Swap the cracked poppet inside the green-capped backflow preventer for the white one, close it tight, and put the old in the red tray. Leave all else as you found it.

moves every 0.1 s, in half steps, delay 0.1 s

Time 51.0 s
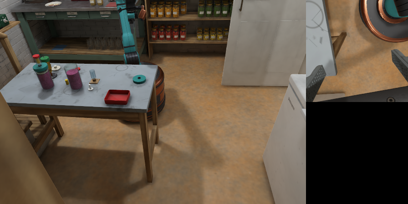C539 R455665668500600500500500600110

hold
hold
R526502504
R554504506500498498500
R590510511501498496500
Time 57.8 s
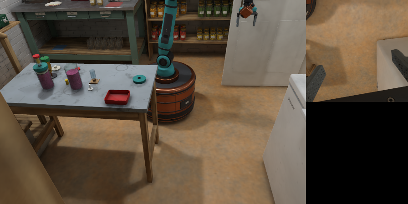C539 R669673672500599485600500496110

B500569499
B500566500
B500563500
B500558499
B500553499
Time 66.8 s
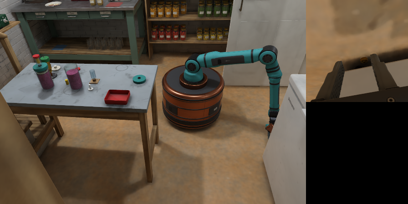C539 R737898588492585448599500485045

R516496539 B517495500
R516496539 B517495499
R516496539 B517495500
R516498539 B516495500
R518498539 B516495500
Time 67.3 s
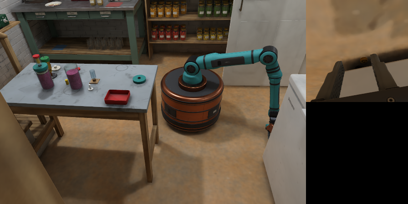C539 R738898588492585448599500485045

R518498539 B516495500
R516496539 B517495500
R516496539 B516495500
R516496537 B516495500
R516498537 B515495500
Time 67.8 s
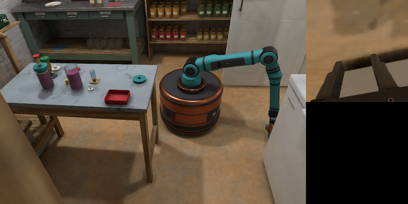C539 R738898588492585448599500485045

R515498534 B515495500
R515498534 B514495501
R513496532 B514496501
R513496532 B513496500
R513496532 B513496499
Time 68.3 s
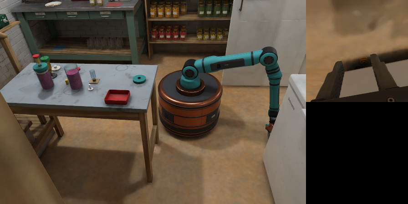C539 R738898588492585448599500485045

R512496529 B512496500
R510498527 B511497500
R511498525 B510497500
R511498523 B510497500
R509496523 B510497500
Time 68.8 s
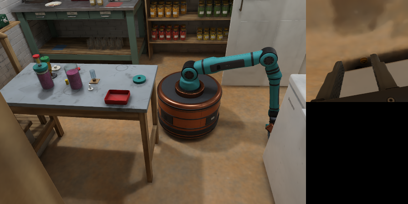C539 R738898588492585448599500485045

R508496520 B509497500
R508496518 B507497500
R509496516 B506498500
R507498514 B506499500
R506498512 B505499500
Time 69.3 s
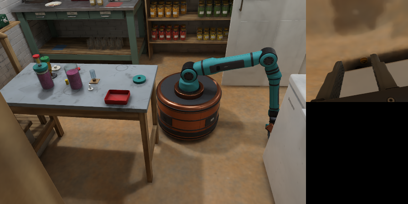C539 R738898589492585448599500485045

R504498509 B504499500
R502496509 B503499500
hold
hold
hold
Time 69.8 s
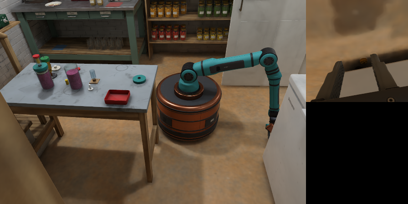C539 R738898589492585448599500485045

hold
R496494499496486507540
R495492497493472513540
R493490496489460520540
R491490494486454524540
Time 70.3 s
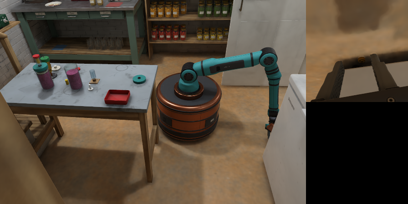C539 R737898589494583445600505495045

R489492493483446529540
R488492491482440533540
R486492489479434538540
R485492484474428543500
R484494482468420550500
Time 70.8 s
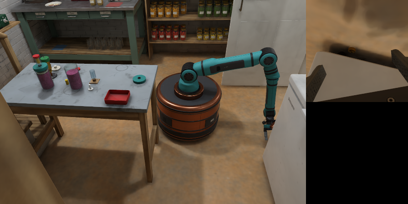C539 R735896586501574433588531536110

R485496478463416555500
R483500476457412560500
R484504472452412563500
R486508470448414566500
R489510467444420565500
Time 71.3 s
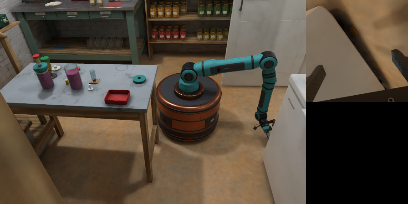C539 R731897581521556420529575560110

R494512466440426562500
R496514466439432558500
R499516467440440554500
R501516467442446548500
R505514470445454541500
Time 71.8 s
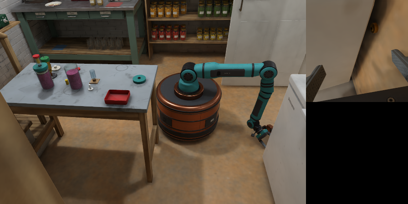C539 R731900573546533417465592518110

R506514475449462535500
R507512477456470529500
R507512479462476522500
R506510481473480510500
R508508483482484500500
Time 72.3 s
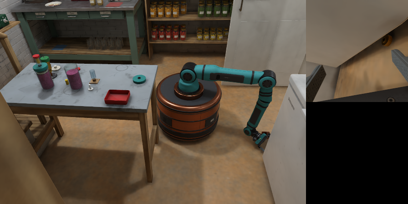C539 R732904568561517422445579475110

hold
R503500495
hold
hold
hold
hold
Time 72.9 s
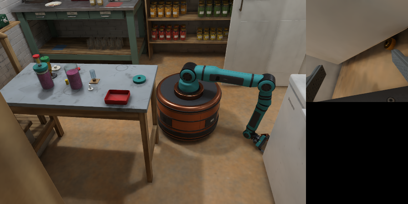C539 R733905566565512425447578467110

R501498496
R500500492
R501502488
R501504488
R501504488
R501504488
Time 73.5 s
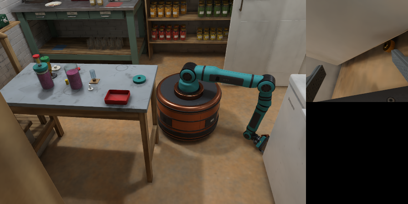C539 R733906564565512425447578467110

R501502488
R501502488
R503504488
R503504488
R503502488
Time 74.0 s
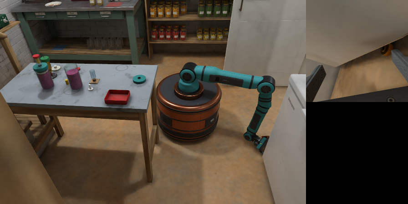C539 R734907561565512425447578467110

R501498488
R500496502
hold
hold
hold
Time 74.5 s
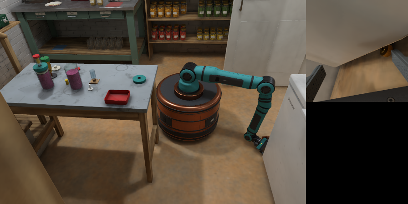C539 R734908561565513425447578467110

hold
hold
R500498498
R501498496
R501498496498500500500
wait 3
R501496496
R500494492
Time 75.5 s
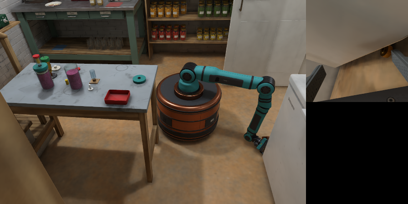C539 R734908560565512425447578467110

R501494488
R499494485
R501496486
R499496485
R501496488
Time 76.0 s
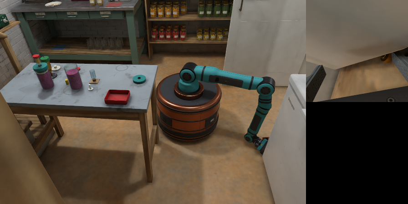C539 R734907558565512425447578467110

R499496487
R501496486
R501498486
R501498486
R501498486
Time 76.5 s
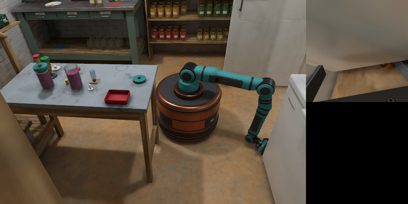C539 R734907555565512425447578467110

R503496486
R507496489
R510496492
R512496494
R513496497
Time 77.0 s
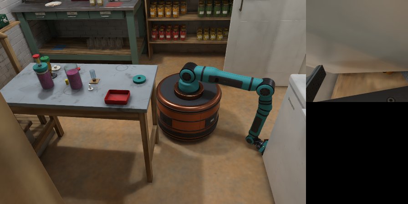C539 R736907552565512425447578467110

R513496499
R515496499
R515498499
R515498499
R515498499
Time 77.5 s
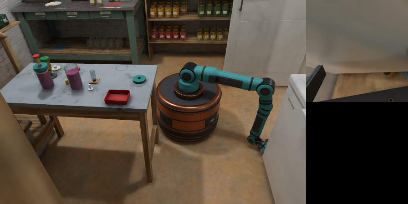C539 R739907552565512425447578467110

R514496501
R514496501
R514498503
R514498501
R512498503
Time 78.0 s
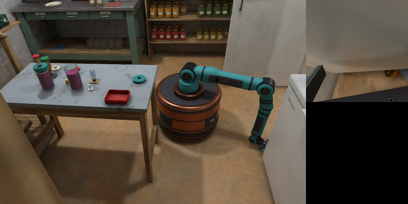C539 R742907552565512425447578467110

R510496502
hold
hold
hold
R511496505
R520496511
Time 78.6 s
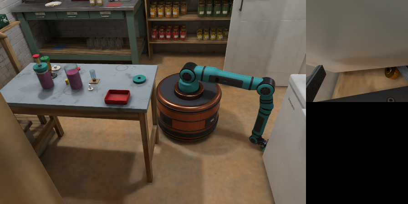C539 R743907552565512425447578467110

R531498517
R534498522
R535498525
R536498529
R534496529
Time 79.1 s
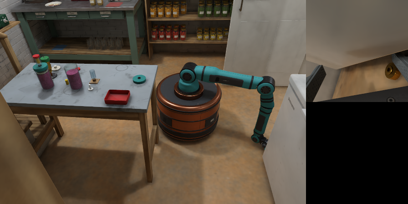C539 R749907556565512425447578467110

R531496528
R522496520
R517496516
hold
hold
